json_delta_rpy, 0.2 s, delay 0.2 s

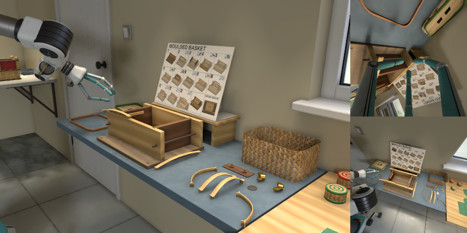R 610 -281 172, 69 -40 -60, 67 4 74, 34, tips 0 -23 200, 20 12 200, -20 12 200. Base. Camera -193 -1459 483, 69 66 -28, 69 -72 0

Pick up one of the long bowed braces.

{"arm": {"position": {"x": -28.5, "y": -1.6, "z": -17.6}, "rotation": {"roll": -3.6, "pitch": -10.6, "yaw": 1.0}}}
